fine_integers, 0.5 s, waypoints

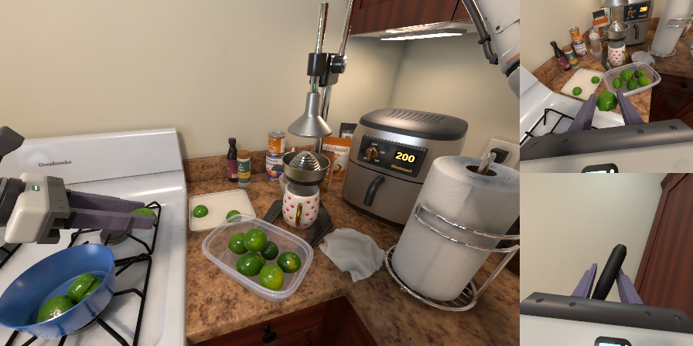R 778 -197 1609, 91 27 31, 22 -96 18, 44. L 484 227 1112, 55 -60 -58, -73 -68 2, 49. Base. Head 0 29. Camera 161 0 1379, 88 0 -48, 0 -100 0
77830,-19725,160900,-17531,-4282,-24757,4406,48411,22685,111239,22936,-9881,11711,4906,0,0,0,-49,4983

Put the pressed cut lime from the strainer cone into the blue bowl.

77821,-19734,160911,-17544,-4271,-24758,4406,41145,33858,107537,24682,-8963,11190,4750,-12,-5,-3,-55,4982
